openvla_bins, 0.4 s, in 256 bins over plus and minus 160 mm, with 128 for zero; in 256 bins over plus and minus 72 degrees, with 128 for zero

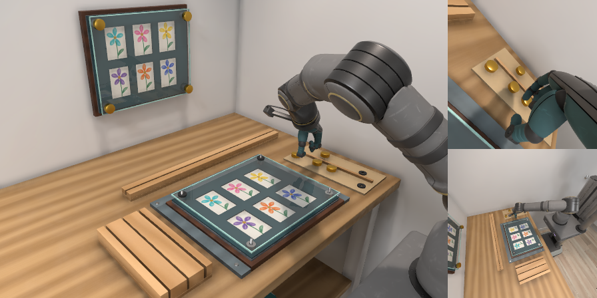R 217 15 961, -3 91 42, 71 -28 65, 16, tips 14 19 90, 14 60 91, 5 37 62. Base. Camera 511, 2 -89 -45

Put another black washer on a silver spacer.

189 151 112 129 162 144 50 128 128 128 128 128 128 128 128 128 128 128 128
